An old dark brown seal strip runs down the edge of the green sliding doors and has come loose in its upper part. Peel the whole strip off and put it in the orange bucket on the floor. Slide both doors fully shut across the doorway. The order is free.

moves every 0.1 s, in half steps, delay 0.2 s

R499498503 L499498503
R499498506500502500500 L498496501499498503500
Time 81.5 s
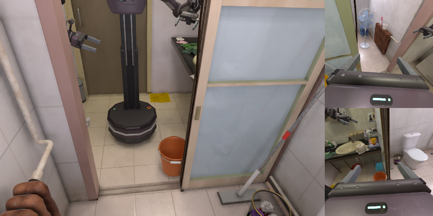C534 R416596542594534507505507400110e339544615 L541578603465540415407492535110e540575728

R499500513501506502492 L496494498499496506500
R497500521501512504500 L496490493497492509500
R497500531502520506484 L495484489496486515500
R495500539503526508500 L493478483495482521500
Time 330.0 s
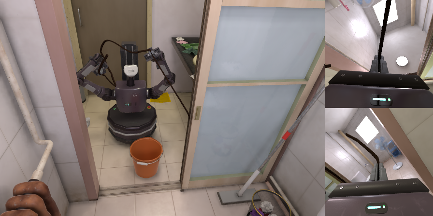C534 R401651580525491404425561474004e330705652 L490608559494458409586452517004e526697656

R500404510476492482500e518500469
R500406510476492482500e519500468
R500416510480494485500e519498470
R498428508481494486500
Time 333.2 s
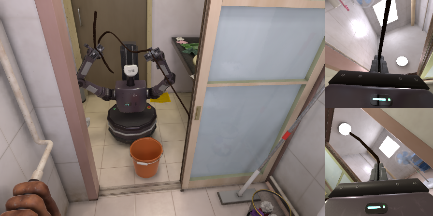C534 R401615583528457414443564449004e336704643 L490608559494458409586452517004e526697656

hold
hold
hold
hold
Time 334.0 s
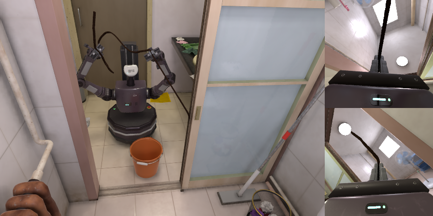C534 R401615583528457414443564449004e336704643 L490608559494458409586452517004e526697656

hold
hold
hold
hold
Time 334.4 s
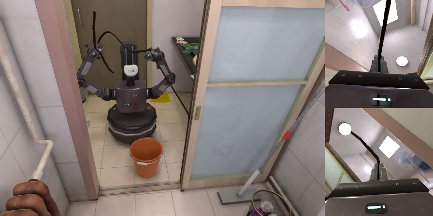C534 R401615583528457414443564449004e336704643 L490608559494458409586452517004e526697656

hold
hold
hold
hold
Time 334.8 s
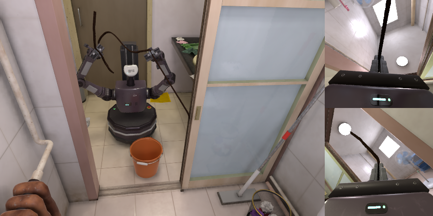C534 R401615583528457414443564449004e336704643 L490608559494458409586452517004e526697656

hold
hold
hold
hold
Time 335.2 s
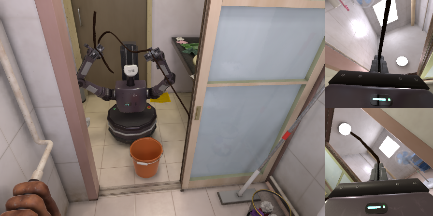C534 R401615583528457414443564449004e336704643 L490608559494458409586452517004e526697656

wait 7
L497498502
R497498502 L490504500502502499500
R495498503 L479514495502502496500
R489498502 L463530489507502493500
R485500503 L450544483509502489500
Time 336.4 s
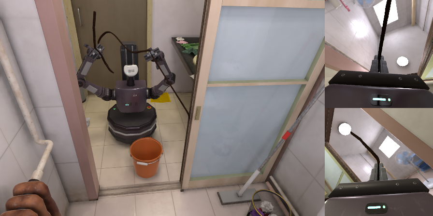C534 R400615583528457414443564449004e336704643 L488610559493459409586451516004e526697655

R478500503 L437554478511502488500
R478498503 L432562471514502485500
R478498503 L429566471516504484500e478500486
R478498503 L428568472514504485500e478500486
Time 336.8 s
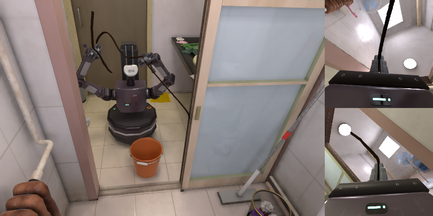C534 R396616583528457414443564449004e334706643 L475621553489468406581442510004e524698652

R476498504 L429566473513502484500
R476498504 L430568472515502483500
R478498503 L435572472515504480500
R479498502 L439574471515506480500
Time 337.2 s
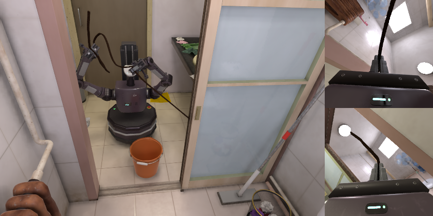C534 R391616583528457414443564449004e332708644 L459637547484480403573432502004e518697648

R482498502 L442578472516508477500
R485498503 L445578472516510474500e477506484
R491498504 L447580471515510475500e474506484
R495498503 L448574473513508477500e470506481
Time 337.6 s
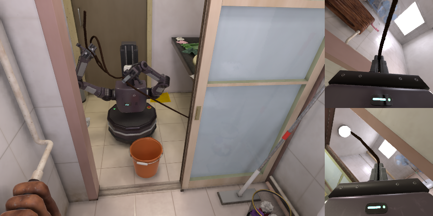C534 R386616583528457414443564449004e330709645 L446654540476495403560421489004e513699644

L453564476513506479500e469506482
R499498503 L457550483510506486500e468506485
L462534490504504492500
R502498503 L465520495502502496500
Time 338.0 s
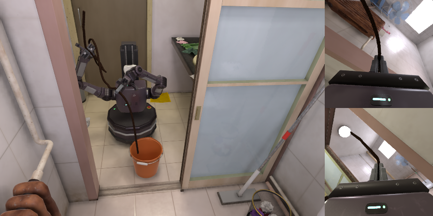C534 R385616583528457414443564449004e330709645 L435669535471507405548415479004e507700640

L466512496
L467512498
L470510499
L476508497
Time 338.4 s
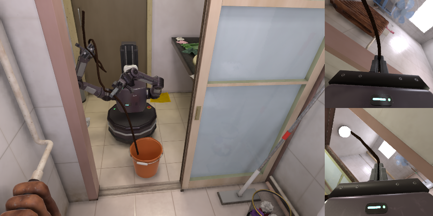C534 R385616583528457414443564449004e330710645 L427673533470509405546414478004e501701639

L483506500
L490502500
hold
L501500502
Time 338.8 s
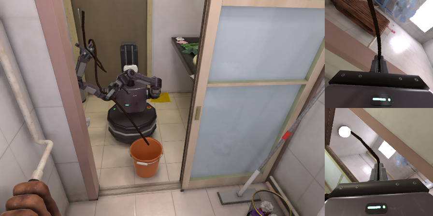C534 R385616583528457414443564449004e330710645 L422674532471509405546414478004e497701638

hold
hold
hold
hold
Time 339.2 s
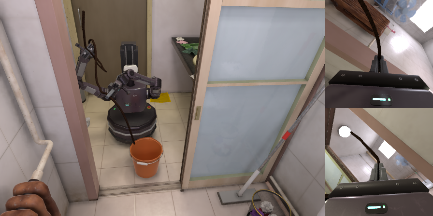C534 R385616583528457414443564449004e330710645 L422674532471509405546414478004e497701638

R504498502
hold
hold
R502498503
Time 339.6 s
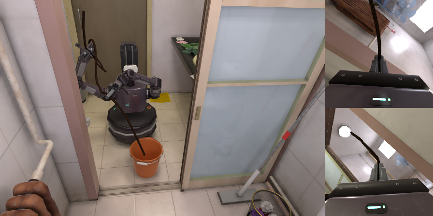C534 R386616583528457414443564449004e330709645 L422674532471509405546414478004e497701638

hold
hold
hold
hold
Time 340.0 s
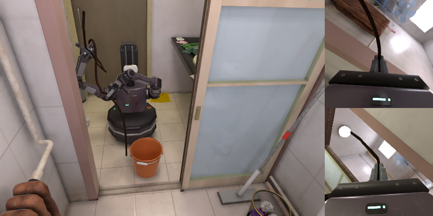C534 R386616583528457414443564449004e330709645 L422674532471509405546414478004e497701638

hold
hold
hold
hold
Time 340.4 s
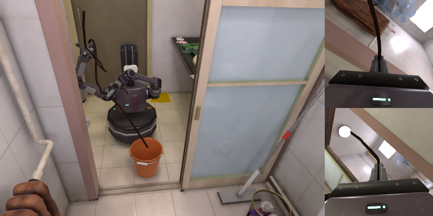C534 R386616583528457414443564449004e330709645 L422674532471509405546414478004e497701638

hold
hold
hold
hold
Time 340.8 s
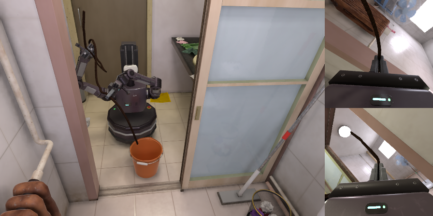C534 R386616583528457414443564449004e330709645 L422674532471509405546414478004e497701638

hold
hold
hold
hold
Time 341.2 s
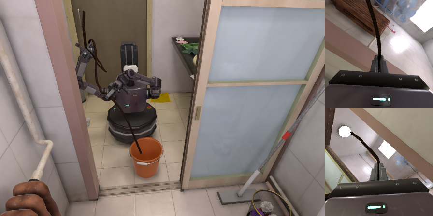C534 R386616583528457414443564449004e330709645 L422674532471509405546414478004e497701638

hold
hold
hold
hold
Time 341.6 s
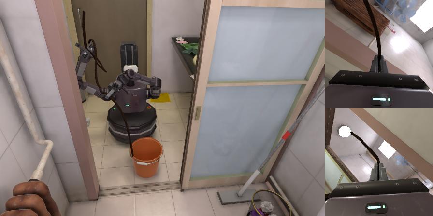C534 R386616583528457414443564449004e330709645 L422674532471509405546414478004e497701638

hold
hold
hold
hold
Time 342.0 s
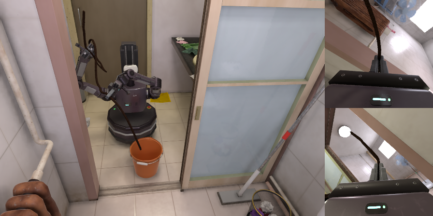C534 R386616583528457414443564449004e330709645 L422674532471509405546414478004e497701638

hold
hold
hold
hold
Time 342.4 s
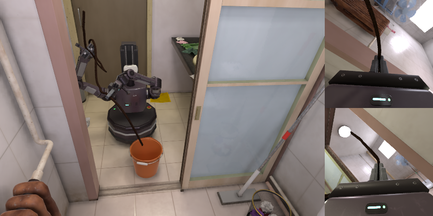C534 R386616583528457414443564449004e330709645 L422674532471509405546414478004e497701638

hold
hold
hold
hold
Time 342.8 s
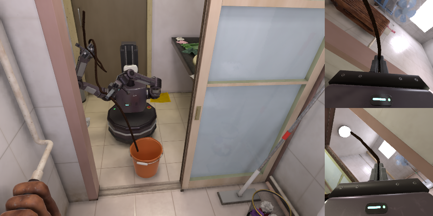C534 R386616583528457414443564449004e330709645 L422674532471509405546414478004e497701638

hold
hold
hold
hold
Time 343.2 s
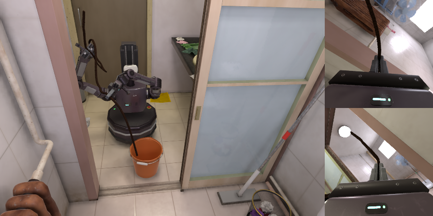C534 R386616583528457414443564449004e330709645 L422674532471509405546414478004e497701638

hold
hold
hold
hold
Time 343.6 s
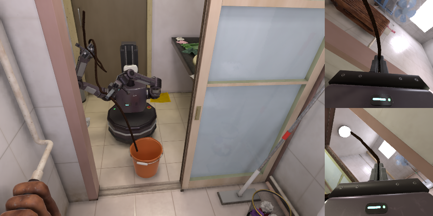C534 R386616583528457414443564449004e330709645 L422674532471509405546414478004e497701638

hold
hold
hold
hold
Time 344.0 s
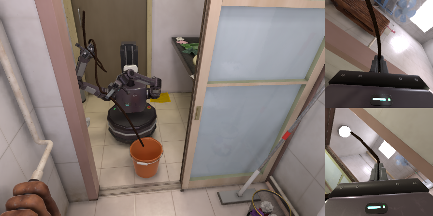C534 R386616583528457414443564449004e330709645 L422674532471509405546414478004e497701638

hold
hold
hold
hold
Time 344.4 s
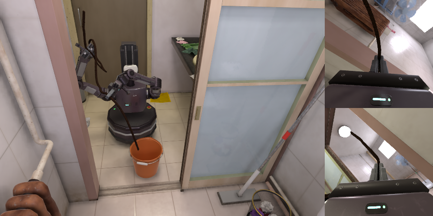C534 R386616583528457414443564449004e330709645 L422674532471509405546414478004e497701638

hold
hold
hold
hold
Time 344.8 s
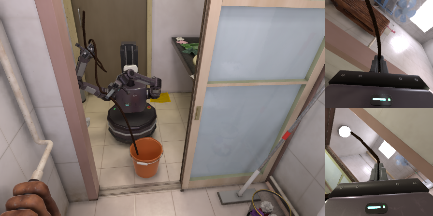C534 R386616583528457414443564449004e330709645 L422674532471509405546414478004e497701638

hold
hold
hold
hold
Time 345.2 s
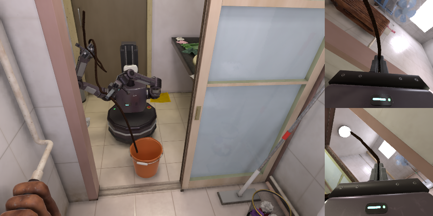C534 R386616583528457414443564449004e330709645 L422674532471509405546414478004e497701638

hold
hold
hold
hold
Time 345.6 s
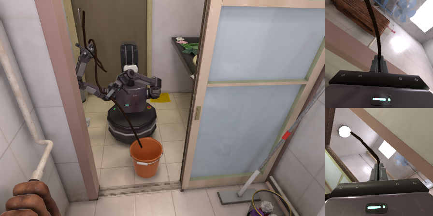C534 R386616583528457414443564449004e330709645 L422674532471509405546414478004e497701638

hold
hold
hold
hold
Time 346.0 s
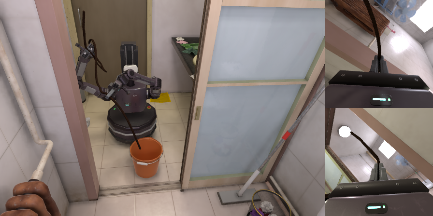C534 R386616583528457414443564449004e330709645 L422674532471509405546414478004e497701638

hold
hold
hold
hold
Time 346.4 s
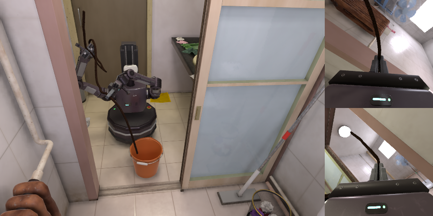C534 R386616583528457414443564449004e330709645 L422674532471509405546414478004e497701638

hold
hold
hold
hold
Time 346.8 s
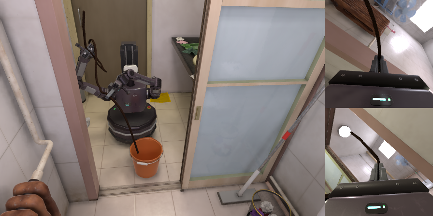C534 R386616583528457414443564449004e330709645 L422674532471509405546414478004e497701638

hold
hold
L510500508501498502500
L519502514503496505500
